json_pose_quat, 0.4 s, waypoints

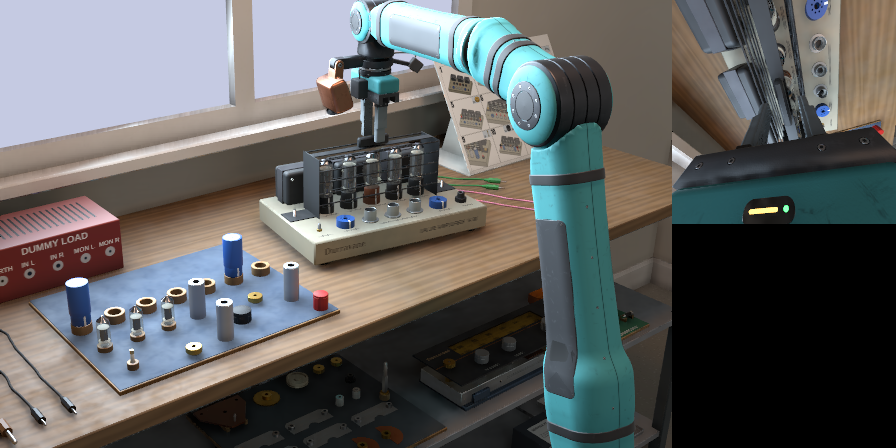R 719 -293 204, 0 0 -100, -93 36 0, 39. Camera -352 1100 762, 59 -70 -40, -76 -64 1
{"arm": {"position": [0.719, -0.293, 0.204], "rotation": [0.001, -0.565, 0.825, 0.002], "gripper": 0.039}}

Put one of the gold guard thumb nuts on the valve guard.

{"arm": {"position": [0.708, -0.223, 0.228], "rotation": [-0.009, -0.519, 0.855, -0.004]}}
